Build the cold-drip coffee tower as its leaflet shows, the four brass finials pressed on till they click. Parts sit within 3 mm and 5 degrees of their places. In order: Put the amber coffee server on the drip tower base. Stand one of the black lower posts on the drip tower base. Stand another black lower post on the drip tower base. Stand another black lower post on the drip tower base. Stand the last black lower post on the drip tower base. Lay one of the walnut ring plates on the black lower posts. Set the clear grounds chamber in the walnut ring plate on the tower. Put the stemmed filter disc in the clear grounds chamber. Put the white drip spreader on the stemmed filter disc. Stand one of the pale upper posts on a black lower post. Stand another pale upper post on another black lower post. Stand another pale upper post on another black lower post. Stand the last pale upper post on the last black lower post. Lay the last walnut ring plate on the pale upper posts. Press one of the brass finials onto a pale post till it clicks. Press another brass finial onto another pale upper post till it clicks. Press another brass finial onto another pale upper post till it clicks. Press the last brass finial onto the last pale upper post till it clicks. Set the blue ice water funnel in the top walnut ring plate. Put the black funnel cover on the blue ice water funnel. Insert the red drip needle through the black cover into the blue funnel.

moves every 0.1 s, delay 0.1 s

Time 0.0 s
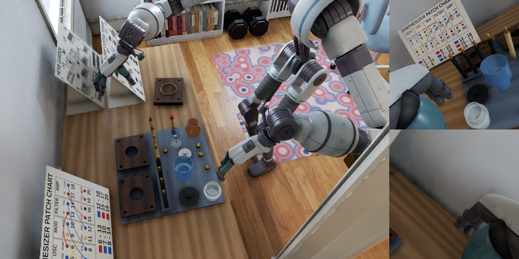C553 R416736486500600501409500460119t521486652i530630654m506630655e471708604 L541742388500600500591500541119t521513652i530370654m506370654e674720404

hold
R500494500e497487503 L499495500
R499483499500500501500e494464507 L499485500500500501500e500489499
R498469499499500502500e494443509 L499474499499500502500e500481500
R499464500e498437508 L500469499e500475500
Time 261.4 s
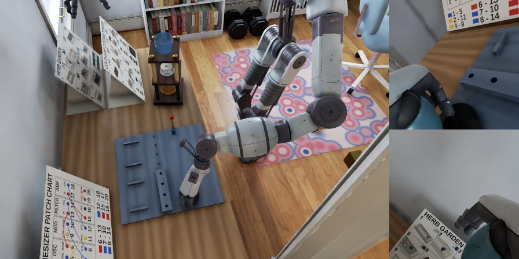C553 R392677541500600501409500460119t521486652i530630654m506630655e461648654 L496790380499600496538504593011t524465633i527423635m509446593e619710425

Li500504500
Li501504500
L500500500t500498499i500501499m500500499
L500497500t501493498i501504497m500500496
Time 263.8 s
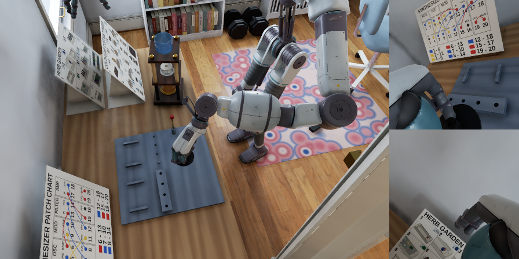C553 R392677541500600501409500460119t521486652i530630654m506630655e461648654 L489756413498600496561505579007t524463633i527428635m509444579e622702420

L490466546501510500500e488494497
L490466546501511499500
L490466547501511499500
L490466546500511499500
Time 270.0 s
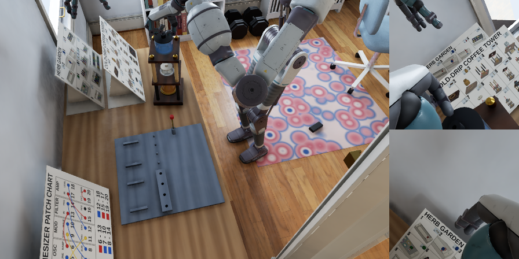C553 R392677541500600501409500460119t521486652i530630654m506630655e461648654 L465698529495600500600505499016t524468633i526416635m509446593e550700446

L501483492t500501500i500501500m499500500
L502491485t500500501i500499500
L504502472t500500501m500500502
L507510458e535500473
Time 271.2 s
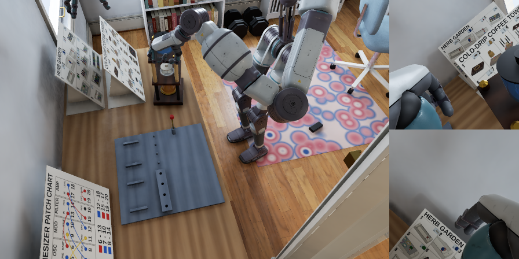C553 R392677541500600501409500460119t521486652i530630654m506630655e461648654 L471714489496600500600504499015t524466634i526417635m509446593e589702425

L506542462
L505543464
L505544466
L504545468
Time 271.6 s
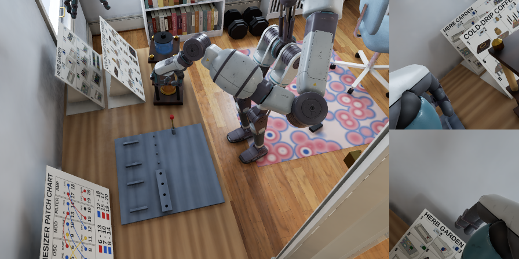C553 R392677541500600501409500460119t521486652i530630654m506630655e461648654 L473731473496600501600504499015t524466634i526417635m509446593e603703422

L504541473e522501498
L503536479
L502526485
L502519491
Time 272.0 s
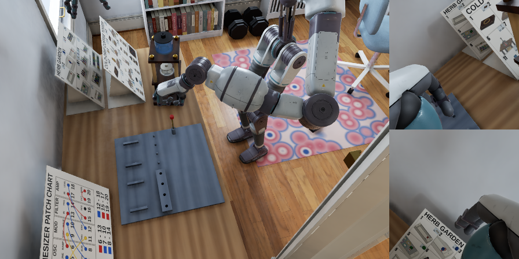C553 R392677541500600501409500460119t521486652i530630654m506630655e461648654 L474747463496600501600504499015t524466634i526417635m509446593e610704422

L501510495
hold
hold
hold
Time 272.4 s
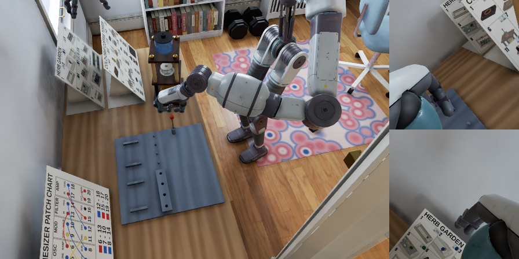C553 R392677541500600501409500460119t521486652i530630654m506630655e461648654 L474750461496600500600504499015t524466634i526417635m509446593e611704422

L500507501
L501515501
L501520501
L500519500
L499518499
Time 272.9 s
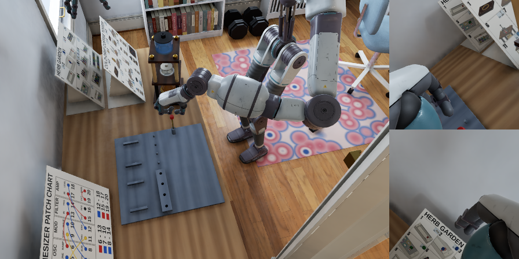C553 R392678541500600501409500460119t521486652i530630654m506630655e461648654 L475756462496600501600504499015t524466634i526417635m509446593e612707424

L500517499t500498500i500502500
L500513500t500495500i500505500
L500508500
L500504500i501505500
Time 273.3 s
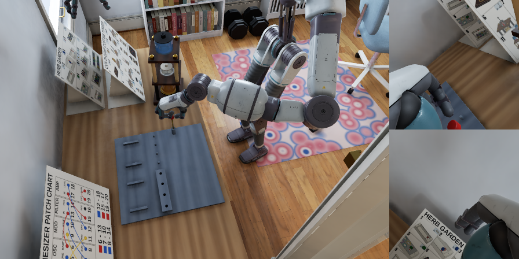C553 R392677541500600501409500460119t521486652i530630654m506630655e461648654 L475762461496600501600504499010t524463634i526420635m509446593e612709425

Li501505500
Li501505500
Lt500498499i500505500
Lt500501500i499500500
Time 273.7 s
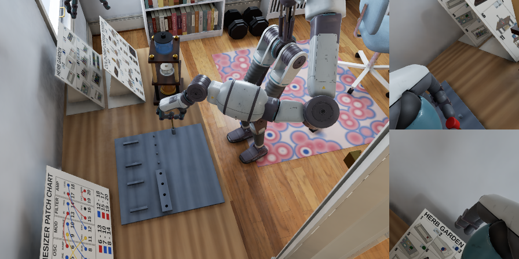C553 R392677541500600501409500460119t521486652i530630654m506630655e461648654 L475763461496600500600504499006t524462634i527425635m509446593e612709425

Lt501495497i501505497m500500498
Lt501489494i502510494m500501496
L500499500t502484492i503514492
L500496500t502486494m500500496
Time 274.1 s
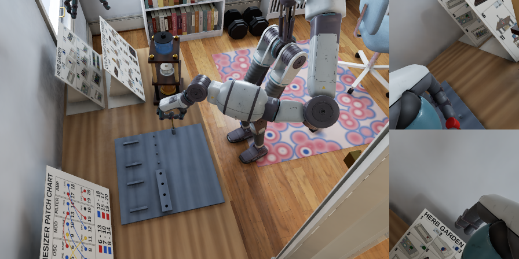C553 R392677541500600501409500460119t521486652i530630654m506630655e461648654 L475763461496600500600504499003t524460632i527427634m509446590e612709425

L500492500t502485494i503514493m500500496
L500485500m500500496
L500479500m500500496
L500474500i501514493m500500496
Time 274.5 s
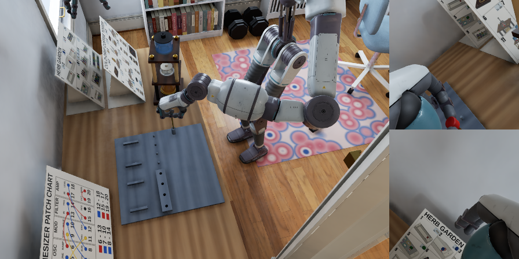C553 R392677541500600501409500460119t521486652i530630654m506630655e461648654 L475759461496600500600504499002t524459632i529428634m509446585e612707424

L501474501
L500478500m500500496
L500484500
L500492500
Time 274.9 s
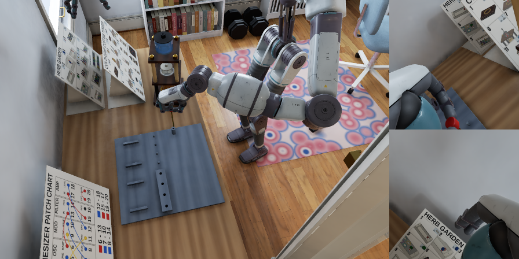C553 R392677541500600501409500460119t521486652i530630654m506630655e461648654 L475749461496600500600504499002t523459632i528428634m509446581e611704422

Lm500498499
hold
hold
L499489506
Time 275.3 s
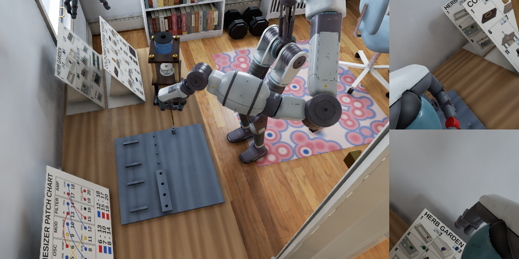C553 R392677541500600501409500460119t521486652i530630654m506630655e461648654 L475748461496600500600504499003t523459632i528428634m509444579e611704422

L498476514499501500500
L497461522499502500500e483492496
L496453527500502500500e478490496
L496448529
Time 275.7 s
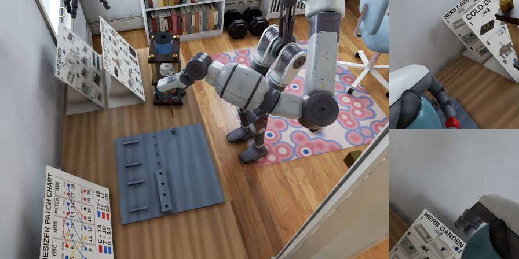C553 R392678541500600501409501460119t521486652i530630654m506630655e461649654 L474735469495600500600505497003t523459632i528428634m509444579e605702421

L496447530500502500500
L496448529500502500500t504485494m500500499
L495448530500502500500
L495448531500502500500
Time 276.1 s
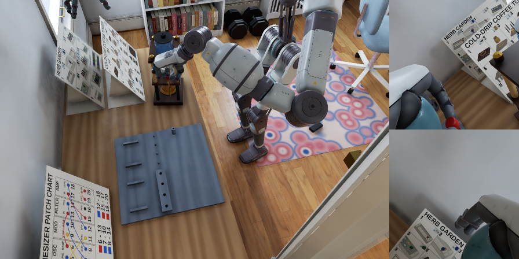C553 R392677541500600501409500460119t521486652i530630654m506630655e461648654 L472713481495600500600505495003t524459632i528428635m509444578e593698421

L495449532500502500500
L496450532500502500500
L495450532500503500500
L495451534
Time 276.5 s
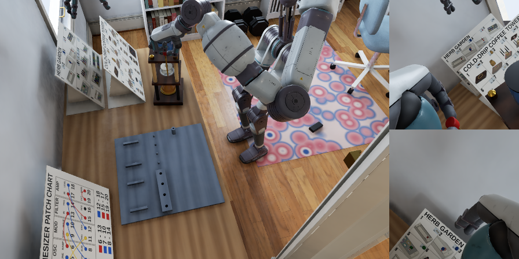C553 R392677541500600501409500460119t521486652i530630654m506630655e461648654 L470693494494600500599506492002t524459632i528428635m509444578e577693424

L494452536501502500500e453478512
L494454538501502500500
L494455539500503500500
L494459543500503500500
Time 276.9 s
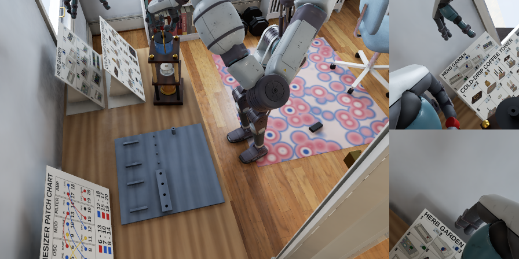C553 R392677541500600501409500460119t521486652i530630654m506630655e461648654 L468674509494600501599506489002t524459632i528428635m509444578e558684430

L493465546500503500500
L494478543500503501500
L495491535500503501500
L497500524
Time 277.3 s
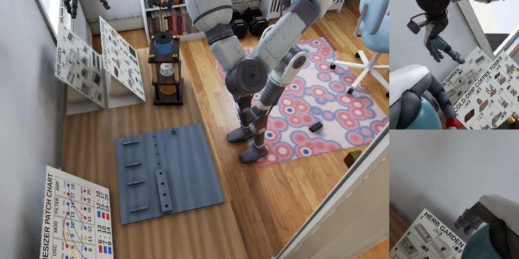C553 R392678541500600501409501460119t521486652i530630654m506630655e461648654 L466664526493600501599507485003t524459632i528428635m509444578e542678440

L498503514
L499502506t505486494
hold
hold
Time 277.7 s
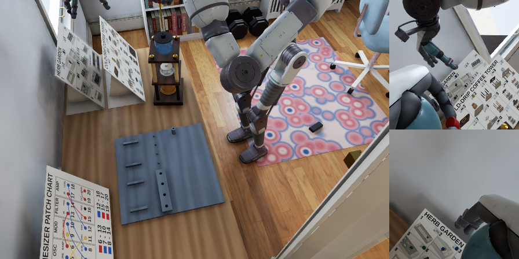C553 R392677541500600501409500460119t521486652i530630654m506630655e461648654 L465665529493600501598507484003t525459632i528428635m509444578e540679442

hold
L500509500
L500517499
L500518499
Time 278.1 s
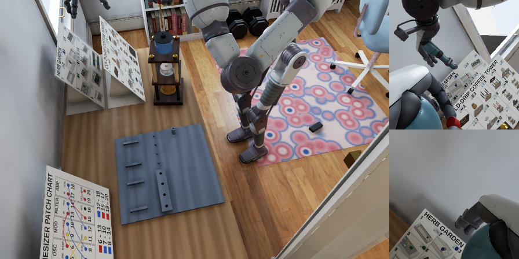C553 R392677541500600501409500460119t521486652i530630654m506630655e461648654 L465668530493600501598507484003t526459632i528428635m509444578e541681442

L500512499
L500509500
L500510500
L500507500
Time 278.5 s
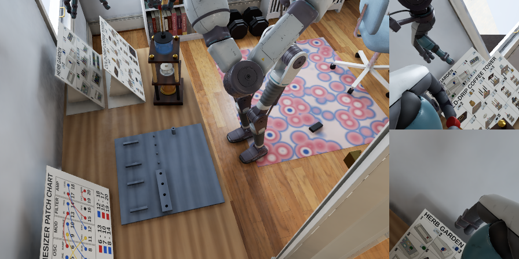C553 R392677541500600501409500460119t521486652i530630654m506630655e461648654 L465673529493600501598507484003t526459632i528428635m509444578e543684441

L500503500
hold
hold
L500500500
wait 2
L500504499
L500509499
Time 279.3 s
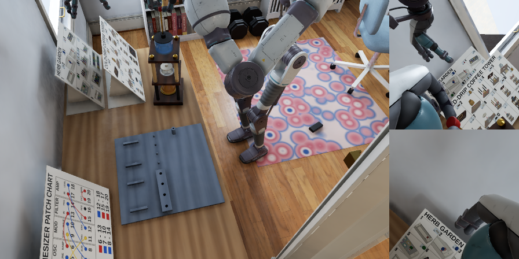C553 R392677541500600501409500460119t521486652i530630654m506630655e461648654 L465674529493600501598507484003t526459632i528428635m509444578e544684441

L501517499
L501522500501500500500
L500526500
L500526500
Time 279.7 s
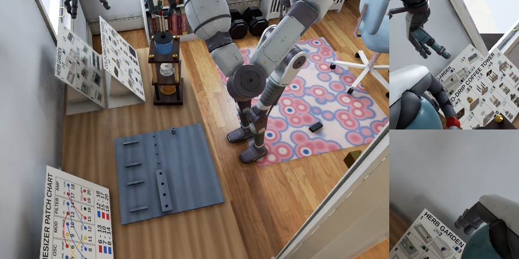C553 R392677541500600501409500460119t521486652i530630654m506630655e461648654 L465681529493600502598507484003t526459632i528428635m509444578e548690441

L500526500
L500526500
L500526500
L500525500
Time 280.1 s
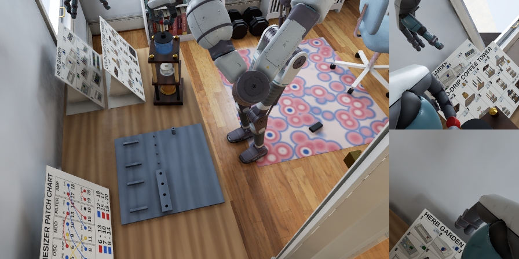C553 R392677541500600501409500460119t521486652i530630654m506630655e461648654 L465691529493600502598507484003t526459632i528428635m509444578e552696440

L500522500
L500517500e508506498
L500512500
L500508500
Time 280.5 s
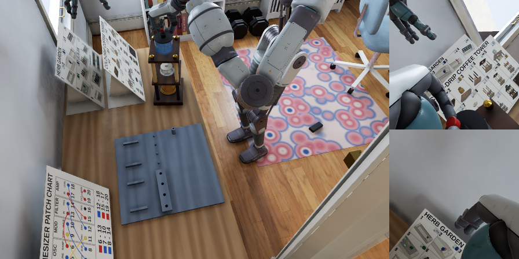C553 R392677541500600501409500460119t521486652i530630654m506630655e461648654 L465699529493600502598507484003t526459632i528428635m509444578e556699440

hold
hold
hold
Lt501493497i500508496
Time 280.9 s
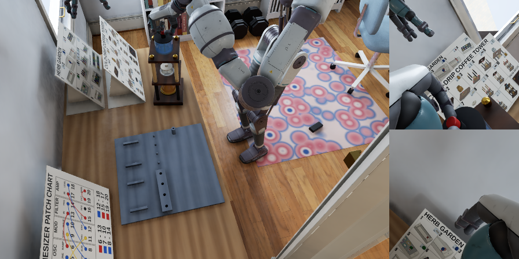C553 R392677541500600501409500460119t521486652i530630654m506630655e461648654 L465701529493600502598507484003t526459632i528428635m509444578e556699440

Lt500500499i500501500
Lt500501500i501500500
Li501499500
Lt501500500
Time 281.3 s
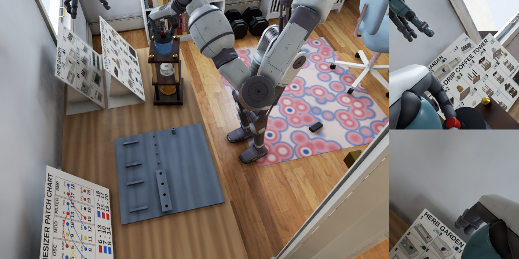C553 R392677541500600501409500460119t521486652i530630654m506630655e461648654 L465701529493600502598507484006t526461633i528426635m509444578e556699440

Li500499500
Lt500505501i499495500m500500501
Lt499507501i498491499m500501507
Lt498505500i498493500m500502509
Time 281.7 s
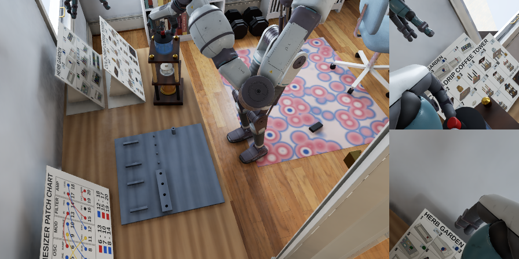C553 R392677541500600501409500460119t521486652i530630654m506630655e461648654 L465701529493600502598507484012t526465634i527421635m509445580e556699440

Lt499501499m500502509
Lt499498500i499500501m500500507
L500499500m500499505
Li500501500m500499504
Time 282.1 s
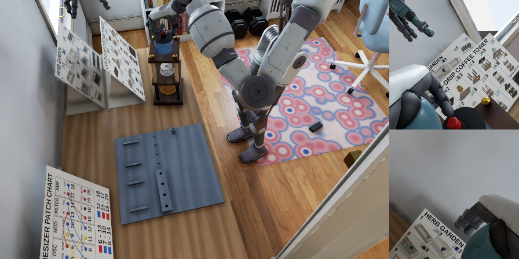C553 R392677541500600501409500460119t521486652i530630654m506630655e461648654 L465701529493600502598507484014t524466633i526418636m509446591e556699440

L500499500
L500499500
hold
hold
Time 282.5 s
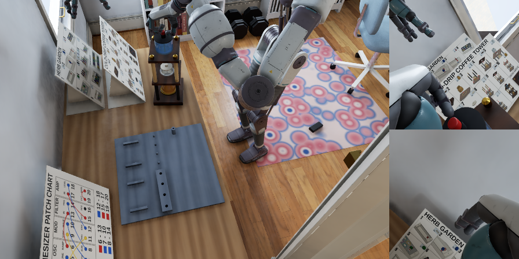C553 R392677541500600501409500460119t521486652i530630654m506630655e461648654 L465700529493600502598507484013t524466634i526418635m509446593e556699440

hold
L500490500
L500479500t500502500i500498500
L501473501t500505500i499494500
L504476502t500509500i499491500
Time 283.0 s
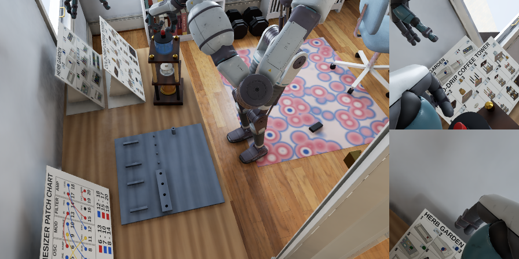C553 R392677541500600501409500460119t521486652i530630654m506630654e461648654 L465694529493600502598507484016t524467634i526416635m509446593e553696440

L511478507t499511503i498490503
L520479513t498509505i498491505
L531483521t498506505
L536486524
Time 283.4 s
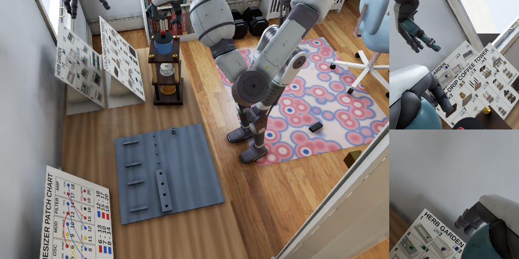C553 R392677541500600501409500460119t521486652i530630654m506630655e461648654 L473685534493600502598508484033t523479638i523405640m509446593e549693441

L535494523
L530500520e494492500
L521505514e498486494
L512504507t501500500e499485492
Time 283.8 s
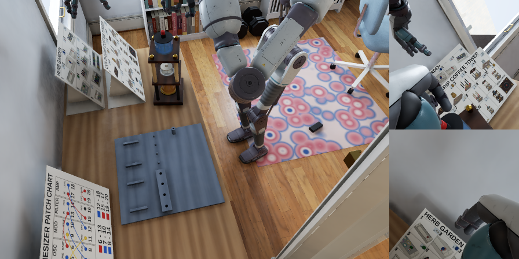C553 R392677541500600501409500460119t521486652i530630654m506630655e461648654 L485684542492600502598508484035t522480639i523404640m509446593e547690442

L505503503e500493496
L502502501
hold
hold
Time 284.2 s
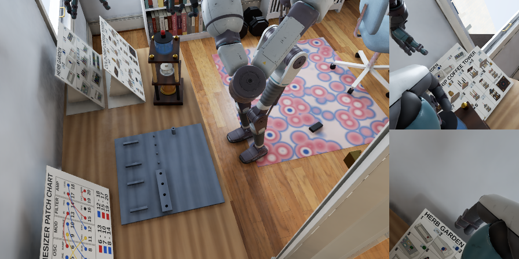C553 R392677541500600501409500460119t521486652i530630654m506630655e461648654 L486685543493600502598507484035t523480639i523404640m509446593e547689441

hold
hold
hold
hold
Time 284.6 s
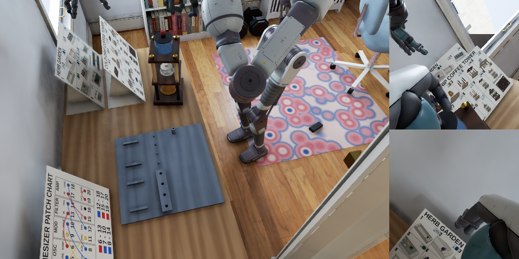C553 R392677541500600501409500460119t521486652i530630654m506630655e461648654 L486685543493600502598507484035t523480639i523404640m509446593e547689441

hold
hold
hold
hold
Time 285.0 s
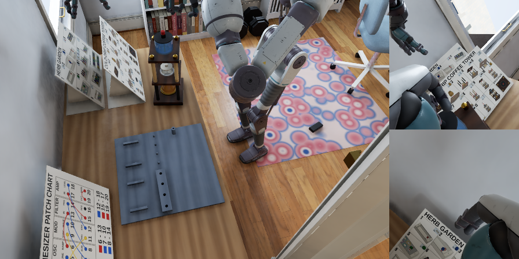C553 R392677541500600501409500460119t521486652i530630654m506630655e461648654 L486685543493600502598507484035t523480639i523404640m509446593e547689441

done
